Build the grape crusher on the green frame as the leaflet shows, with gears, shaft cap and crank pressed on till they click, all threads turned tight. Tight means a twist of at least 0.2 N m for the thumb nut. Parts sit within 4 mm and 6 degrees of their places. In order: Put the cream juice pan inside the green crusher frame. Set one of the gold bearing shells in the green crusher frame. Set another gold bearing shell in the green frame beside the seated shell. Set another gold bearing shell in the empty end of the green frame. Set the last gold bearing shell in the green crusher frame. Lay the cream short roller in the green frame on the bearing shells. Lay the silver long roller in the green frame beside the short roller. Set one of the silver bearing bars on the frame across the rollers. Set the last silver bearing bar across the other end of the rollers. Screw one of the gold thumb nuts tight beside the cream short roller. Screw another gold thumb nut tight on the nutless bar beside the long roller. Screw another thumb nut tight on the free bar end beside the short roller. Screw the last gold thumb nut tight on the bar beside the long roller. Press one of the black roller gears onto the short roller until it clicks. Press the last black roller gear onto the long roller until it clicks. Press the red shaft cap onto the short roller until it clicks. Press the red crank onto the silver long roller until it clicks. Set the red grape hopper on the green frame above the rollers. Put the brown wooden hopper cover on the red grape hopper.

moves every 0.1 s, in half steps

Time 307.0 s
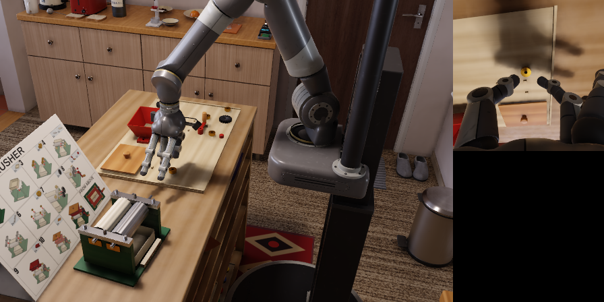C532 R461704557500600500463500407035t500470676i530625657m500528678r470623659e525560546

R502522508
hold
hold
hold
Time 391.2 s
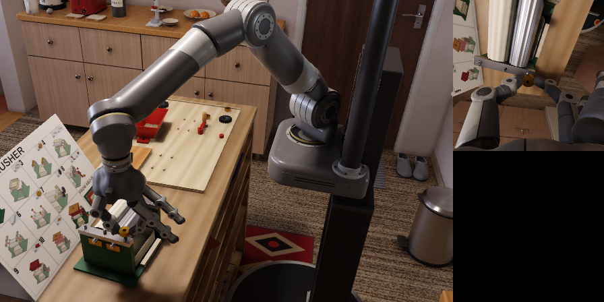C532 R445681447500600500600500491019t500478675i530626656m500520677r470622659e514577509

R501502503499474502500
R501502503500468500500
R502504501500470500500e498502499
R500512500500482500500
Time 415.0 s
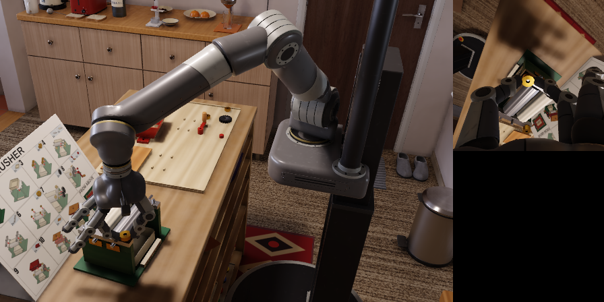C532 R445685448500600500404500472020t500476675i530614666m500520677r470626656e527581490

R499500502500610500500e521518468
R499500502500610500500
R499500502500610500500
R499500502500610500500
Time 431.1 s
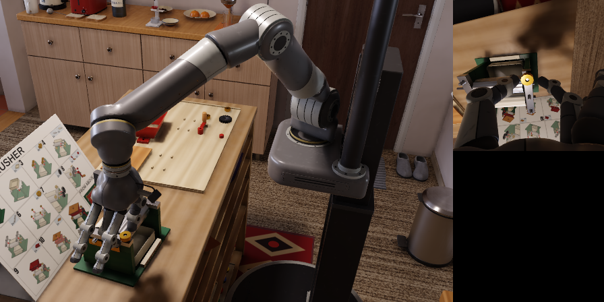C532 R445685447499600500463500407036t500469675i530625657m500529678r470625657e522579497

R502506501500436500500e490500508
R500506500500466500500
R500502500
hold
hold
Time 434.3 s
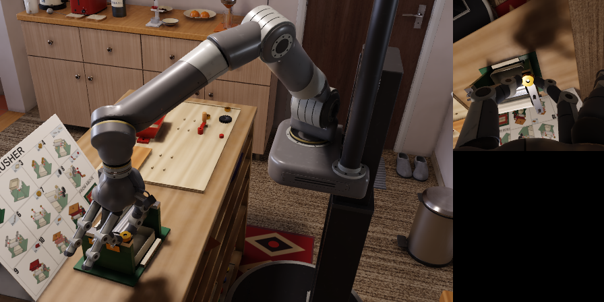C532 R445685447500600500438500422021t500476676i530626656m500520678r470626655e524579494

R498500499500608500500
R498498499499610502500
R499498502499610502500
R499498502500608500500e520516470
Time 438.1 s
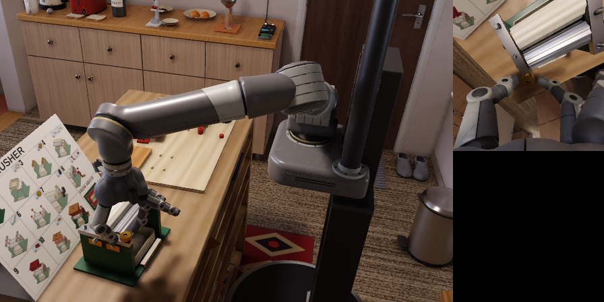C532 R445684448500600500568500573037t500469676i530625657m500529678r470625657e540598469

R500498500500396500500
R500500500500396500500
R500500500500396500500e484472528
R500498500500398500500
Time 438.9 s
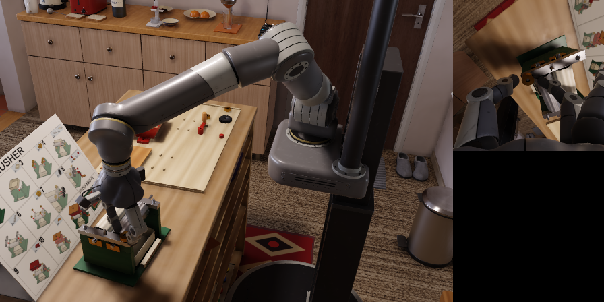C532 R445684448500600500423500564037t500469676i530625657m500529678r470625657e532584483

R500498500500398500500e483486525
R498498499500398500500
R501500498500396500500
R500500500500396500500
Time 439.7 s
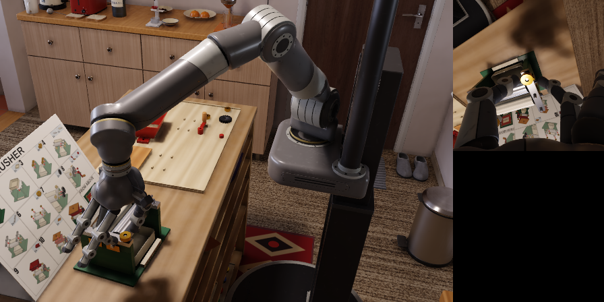C532 R445684447500600500440500420037t500469676i530625657m500529678r470625657e523579495

R502502501500398500500
R502510501500414500500
R500514500502436501500
R500510500502464501500
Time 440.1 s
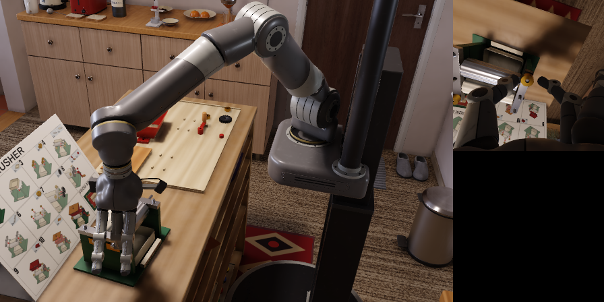C532 R445686447500600500502500400037t500469676i530625657m500529678r470625657e520578500

hold
hold
hold
R495504501t500505500m500494500
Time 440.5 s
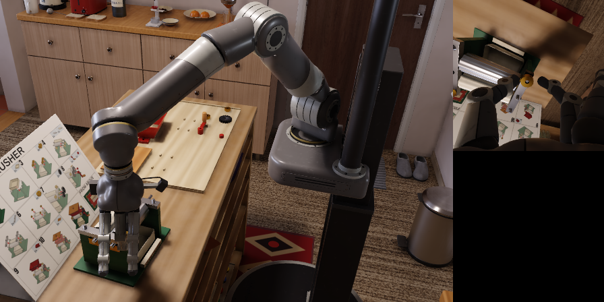C532 R445686447499600501507501400036t500469676i530625657m500529678r470625657e520578500

R494504503
Rt500505500m500494500
R496504502t500505500m500494500
Rt500504500m500494500
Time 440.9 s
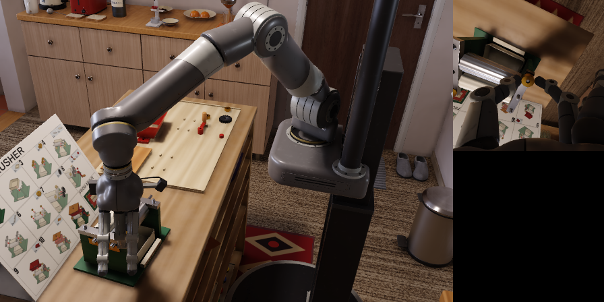C532 R445686447500600501507501400025t500474676i530625657m500523678r470625657e519578500

Rt500499500m500494500
Rt500508497i500497503m500486494r500498502
Rt500518493i500493506m500472486r500495505
Rt500526489i500493506m500462479r500491507
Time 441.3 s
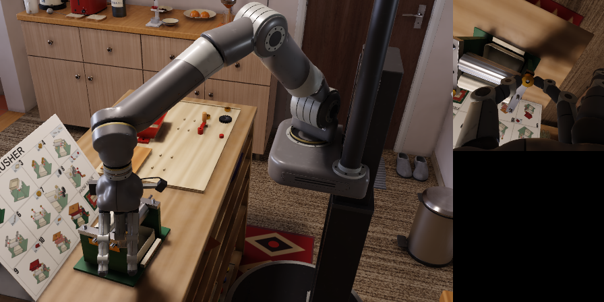C532 R445686447500600501507501400019t500476675i530621661m500519678r470622660e519578500

R496502502498502499500i500492506m500464480r500492507
R496502502498510499500t500526489i500492506m500463480r500492506
R497502501500518500500t500525489i500492506r500492506
R497502501500524500500i500492505r500492505
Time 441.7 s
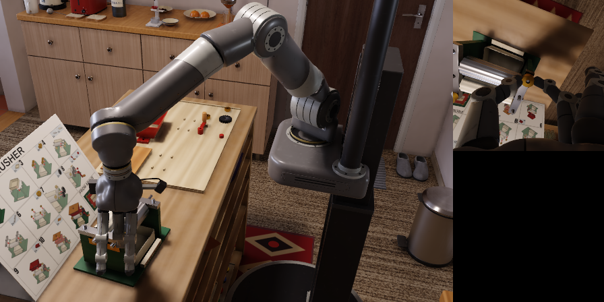C532 R445686447500600500499500400018t500477675i530611668m500519677r470611668e519579500

R497500501500530500500i500492505r500492505
R497500501500534500500i500492505r500493504
R499502502500532500500i500492505r500493504e510502487
R499500502500524500500i500493504r500494503
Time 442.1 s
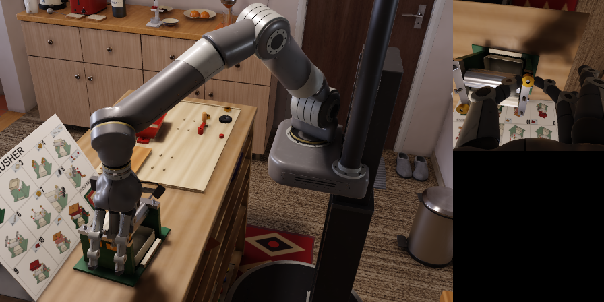C532 R445686447500600500480500402018t500477675i530603673m500519677r470603672e521579498

R499500502502516501500i500496502r500495503
R499502502500510500500r500496502
hold
Ri500498500
Rr500498501
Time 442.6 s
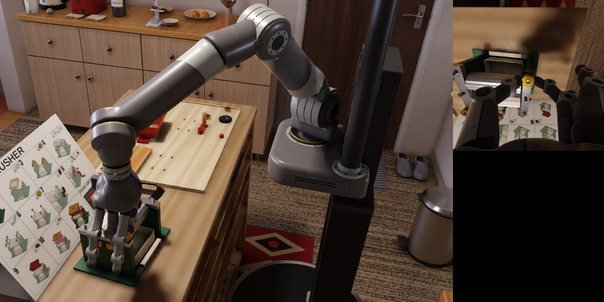C532 R445686448500600500473500404019t500477675i530597675m500519677r470597675e521579497

Ri500497501
R499500502502510501500
R499500502502520501500
R499500502500522500500
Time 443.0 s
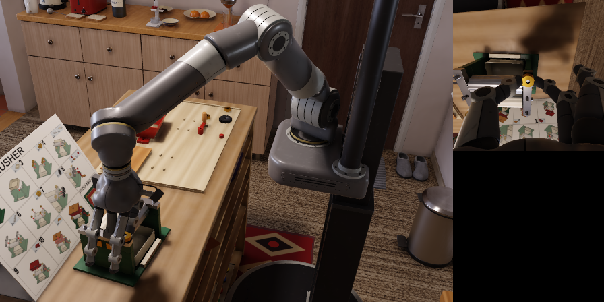C532 R445686448500600500464500407019t500477675i530595676m500519677r470596676e522579497

R499500502500520500500
R499502502500514500500
hold
hold
Rt500519493m500471487
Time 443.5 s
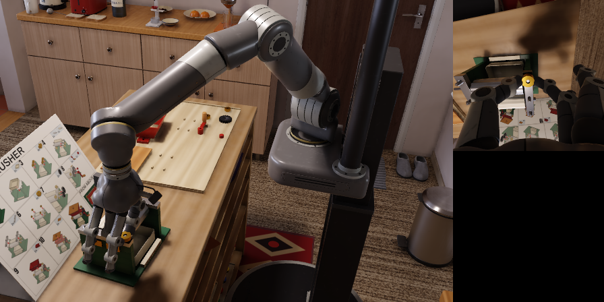C532 R445686448500600500458500409019t500477675i530595676m500519678r470596676e522579496

Rt500507498m500490497
Rt500499500m500501500
Rt500498500m500502500
Rt500497500m500502500
R500500500t500496500m500502500
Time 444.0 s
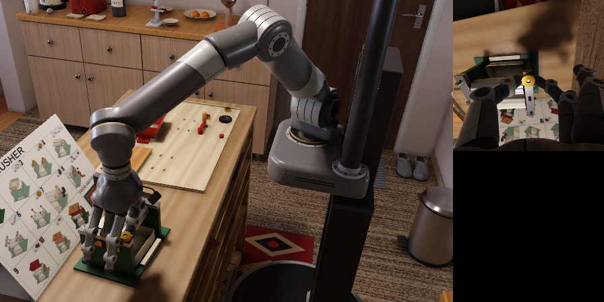C532 R444686448500600500457500410025t500475675i530595676m500522678r470596676e522579496

Rt500494500i500514492m500506499r500514492
Rt500496500i500517491r500517490
Ri500517490m500504500r500516490
Ri500515490r500515489
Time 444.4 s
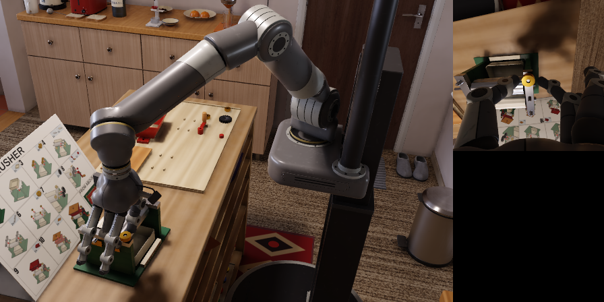C532 R444686448500600500457500410035t500470675i530612667m500528678r470613666e522579496

Ri500513490r500512490
R500498500r500509493
R500496500i500505496r500505496
R500492500t500500501
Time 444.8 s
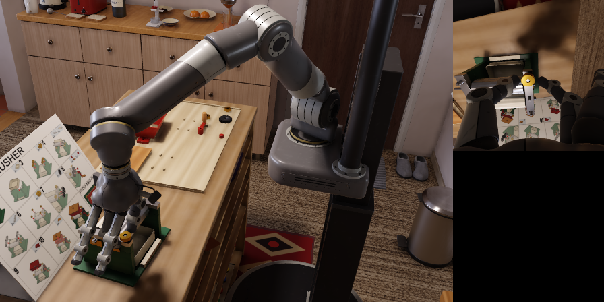C532 R444686448500600500457500410035t500470675i530624658m500528678r470625657e522579496

R500488500i500501499
R502484501r500502498
R502482501
R500488500
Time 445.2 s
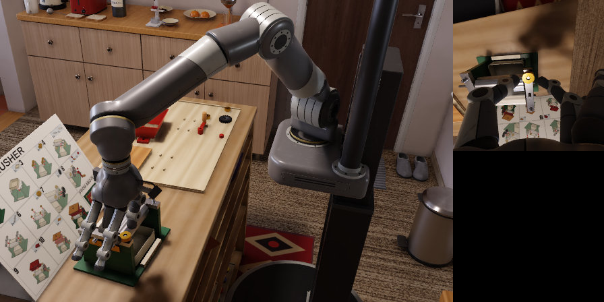C532 R445682448500600500457500410035t500470676i530624657m500528678r470623659e523578497

hold
hold
R500502500500490500500t500499500m500501500
R500502500500480500500
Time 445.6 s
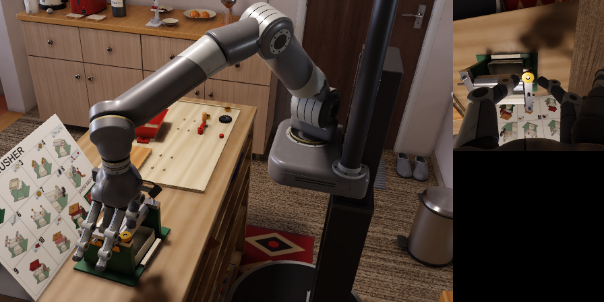C532 R445683448500600500462500407036t500469676i530624657m500529678r470623659e522578497

R500502500500476500500
R500502500500476500500
R502502501500476500500
R500502500500476500500
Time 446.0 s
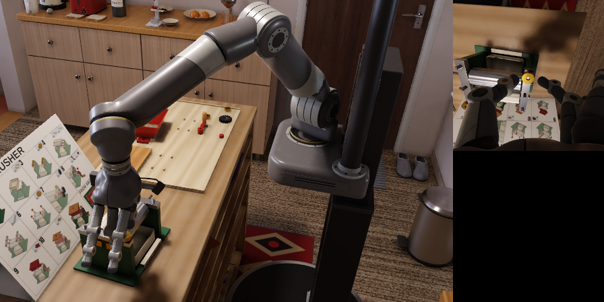C532 R445683448500600500478500402037t500469676i530624657m500529678r470623659e521578498

R500504500500476500500
R501504498500476500500
R500502500500476500500
R502502501500476500500
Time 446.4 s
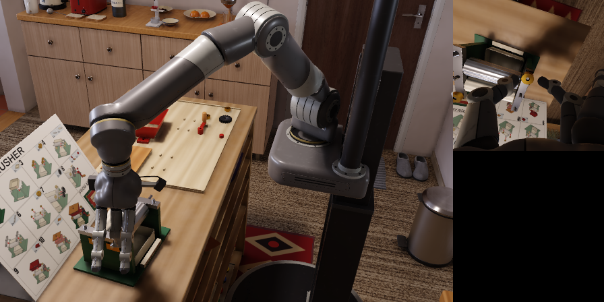C532 R445684447500600500497500400037t500469676i530624657m500529678r470623659e520578499

R502504501500476500500
R500504500500478500500
R500508500500484500500
R500512500500490500500
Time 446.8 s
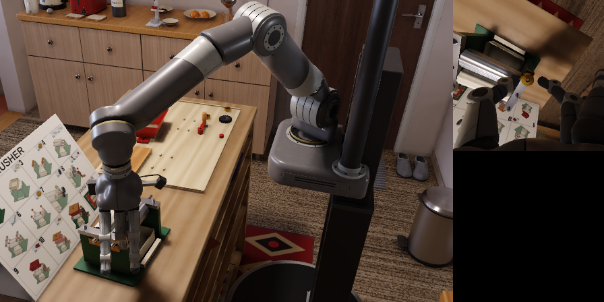C532 R445685447500600500513500401037t500469676i530624657m500529678r470623659e519578500

hold
R500508500
hold
hold
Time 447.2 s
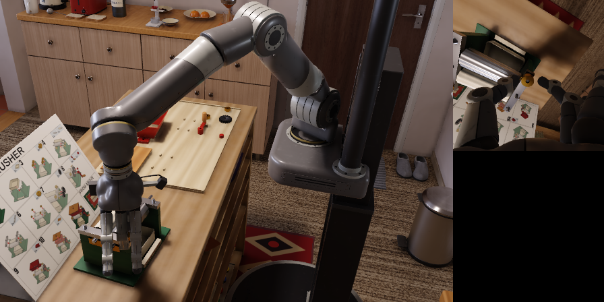C532 R445685447500600501515501401037t500469676i530624657m500529678r470623659e519578500

Rt500504500m500496500r500502498
Rt500505500m500495500
Rm500495500
Rt500504500m500495500
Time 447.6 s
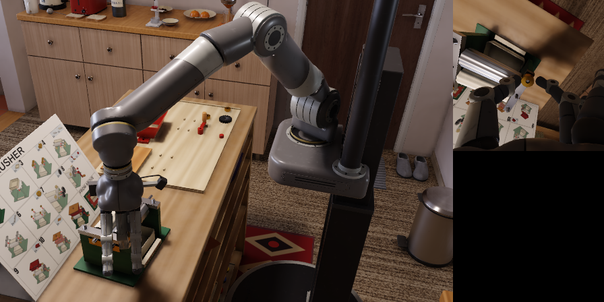C532 R445686447500600501515501401028t500473676i530624657m500524678r470622659e519578500

Rt500499500m500495500
Rm500495500
Rm500499500
Rt500510498i500497502m500487495r500501499
Rt500520494i500493506m500473488r500497502
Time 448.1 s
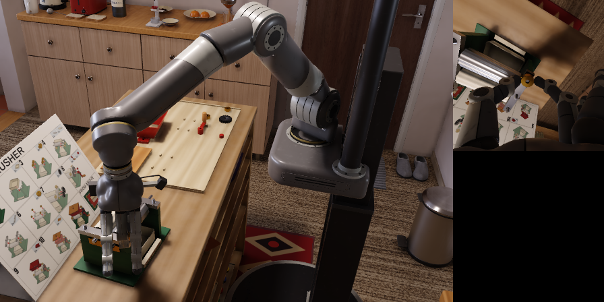C532 R445686447500600501515501401024t500473675i530623658m500520678r470622660e519578500

Rt500527489i500492506m500463480r500494505
Ri500492506r500492506
Rt500525489i500492506m500463481r500494504
Ri500492505r500496503
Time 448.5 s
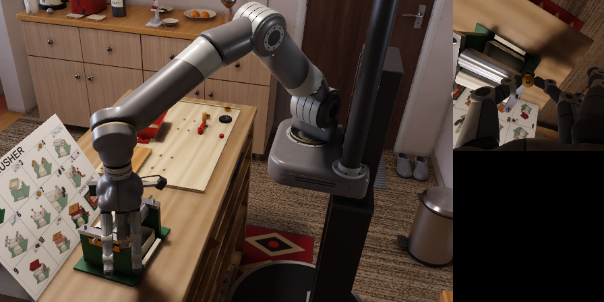C532 R445686447500600501515501401020t500476675i530615664m500519677r470612668e519578500

R498502499500508500500i500492505r500499500
R498502499500518500500i500492505r500501499
R498502499499528502500i500492505e509502489
R498502499499534502500i500492505r500495503
